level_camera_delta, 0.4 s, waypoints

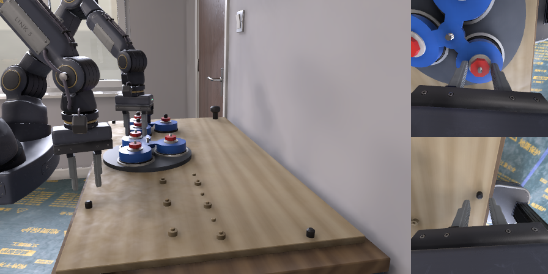R -249 284 663, 0 100 0, -92 0 -40, 35. L -222 279 1057, 0 100 0, -99 0 11, 44. Base. Camera 358, 0 27 96, 100 0 0

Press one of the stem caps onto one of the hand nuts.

R501500500500501500500 L499500500500500500460 B500500500
